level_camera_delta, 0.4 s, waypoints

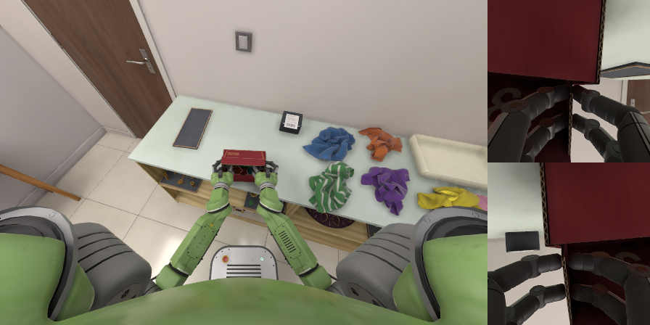R 95 653 408, 2 36 93, -100 -6 4, 3, tips 18 -12 131, 18 7 131, -18 9 131, -18 -10 131. L -92 652 407, -2 36 93, -100 7 -5, 0, tips 19 8 146, 18 -5 146, -18 -5 146, -18 8 146. Base. Head 0 57. Camera 761, 0 84 54, 100 0 0

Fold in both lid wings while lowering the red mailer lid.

R501457438485494491529t501488499i500517501m500515500r500487499 L500500500500500500500t500487494i500517491m500519490r500481490 B500500500 E495501
